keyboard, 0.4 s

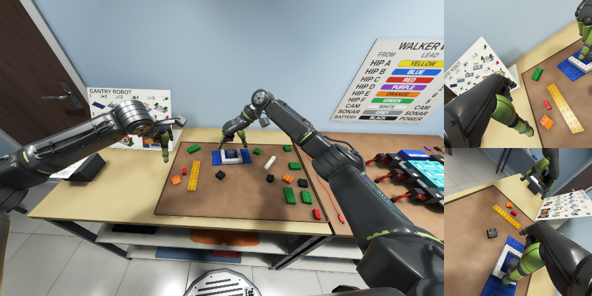R 42 428 465, 1 100 -2, -100 1 -8, 71, tips 16 -13 123, 15 102 125, 6 44 70, -10 40 63, -22 40 56. L -200 382 407, 0 100 0, 9 0 -100, 71, tips 15 13 123, 15 -103 125, 6 -44 74, -10 -40 66, -21 -39 59. Base. Camera 547, 0 68 73, 100 0 0

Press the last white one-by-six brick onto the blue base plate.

R> r4 s1 middle 0 0 1 ring 0 1 2 little 1 -1 3 L> x1
